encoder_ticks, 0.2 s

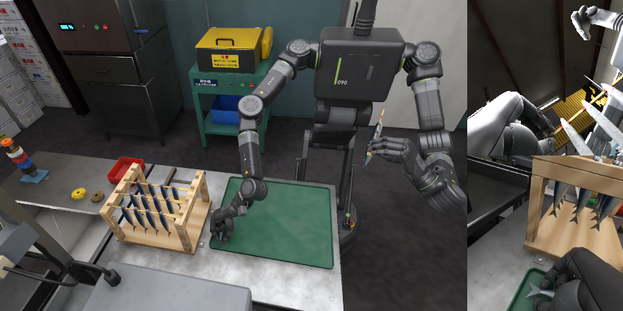R joints 70 30 -94 45 39 -64 134, 658 -415 19, 42 1 -91, 3 -100 0, 6, tips 15 32 124, 15 62 125, 6 44 74, -10 40 66, -21 39 59. L joints 49 11 -25 60 -35 95 99, 452 26 331, -38 -91 -18, 19 11 -97, 0, tips 16 -39 124, 22 -53 126, 4 -51 125, -12 -48 121, -27 -49 109. Torso joints 382. Base. Camera 1118 -204 876, -70 -21 -68, -23 97 -7
2839,2393,975,2564,2494,1323,3576,6,15,32,124,15,62,125,6,44,74,-10,40,66,-21,39,59,2608,2177,1767,2731,1651,3131,3170,0,16,-39,124,22,-53,126,4,-51,125,-12,-48,121,-27,-49,109,382,0,0,2048

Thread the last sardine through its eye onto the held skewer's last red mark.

2863,2401,945,2595,2514,1307,3590,8,16,30,124,15,63,125,6,44,74,-10,40,66,-21,39,59,2608,2177,1767,2734,1652,3128,3174,0,17,-62,114,20,-41,121,5,-46,123,-12,-44,119,-27,-49,109,380,0,0,2048
